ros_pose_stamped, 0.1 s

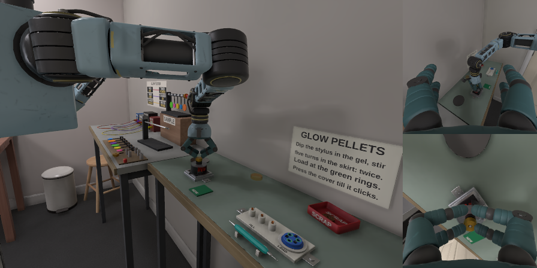R 481 -166 58, -1 0 -100, 63 -78 0, 3, tips 19 -10 107, 19 10 106, -19 15 108, -19 -14 108. L 443 93 381, 25 -96 -13, -97 -25 -4, 112, tips 19 66 131, 19 -66 131, -19 -66 131, -19 66 131. Base. Camera -57 -646 316, 73 64 -22, 66 -75 2
right_pose: {position: {x: 0.4813, y: -0.1662, z: 0.0583}, orientation: {x: 0.943, y: 0.332, z: -0.004, w: 0.000}}
right_gripper: {position: 0.0033}
right_thumb: {thumb_x: 0.0186, thumb_y: -0.0099, thumb_z: 0.1069}
right_index: {index_x: 0.0186, index_y: 0.0097, index_z: 0.1059}
right_middle: {middle_x: -0.0186, middle_y: 0.0148, middle_z: 0.1081}
right_ring: {ring_x: -0.0186, ring_y: -0.0140, ring_z: 0.1082}
left_pose: {position: {x: 0.4427, y: 0.0929, z: 0.3809}, orientation: {x: 0.584, y: -0.471, z: 0.531, w: 0.394}}
left_gripper: {position: 0.1117}
left_thumb: {thumb_x: 0.0186, thumb_y: 0.0661, thumb_z: 0.1310}
left_index: {index_x: 0.0186, index_y: -0.0662, index_z: 0.1310}
left_middle: {middle_x: -0.0186, middle_y: -0.0662, middle_z: 0.1310}
left_ring: {ring_x: -0.0186, ring_y: 0.0662, ring_z: 0.1310}
base: {forward: 0.0000, left: 0.0000, turn_left: 0.000}

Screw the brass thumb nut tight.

right_pose: {position: {x: 0.4860, y: -0.1771, z: 0.0557}, orientation: {x: 0.999, y: 0.054, z: 0.001, w: 0.001}}
right_gripper: {position: 0.0093}
right_thumb: {thumb_x: 0.0186, thumb_y: -0.0130, thumb_z: 0.1090}
right_index: {index_x: 0.0186, index_y: 0.0126, index_z: 0.1093}
right_middle: {middle_x: -0.0186, middle_y: 0.0118, middle_z: 0.1091}
right_ring: {ring_x: -0.0186, ring_y: -0.0120, ring_z: 0.1091}
left_pose: {position: {x: 0.4426, y: 0.0926, z: 0.3809}, orientation: {x: 0.584, y: -0.471, z: 0.531, w: 0.394}}
base: {forward: 0.0001, left: 0.0000, turn_left: 0.000}
